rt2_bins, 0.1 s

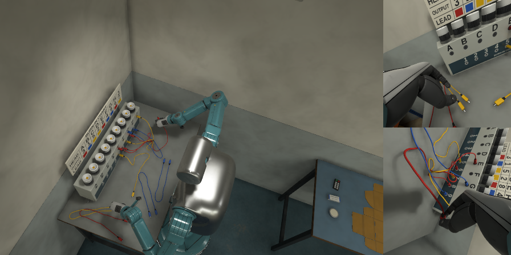R 429 -455 152, 48 -61 -62, 65 73 -21, 0, tips 15 36 124, 16 57 125, 7 45 63. L 416 186 136, 9 -31 -95, -99 -15 -5, 12, tips 15 -28 124, 15 -66 125, 6 -44 74. Base. Camera 76 561 1726, 6 -55 -83, -94 -31 14

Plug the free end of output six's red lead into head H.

0 136 139 131 125 130 145 255 128 128 128 128 128 128 128 128 128 128 128 128 128 128 128 223 128 128 128 128 128 128 128 128 128 128 128 128
